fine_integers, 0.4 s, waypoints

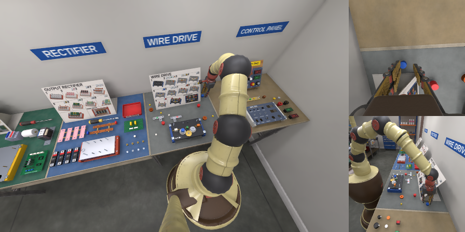R 686 -266 911, 7 0 -100, -100 3 -7, 39. Base. Camera 47 172 1730, 49 -11 -86, -23 -97 0
68624,-26595,91145,-21529,22140,-776,3899,0,0,0

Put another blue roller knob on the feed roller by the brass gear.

70228,-26148,90071,-21502,22101,-885,3899,7,-2,0
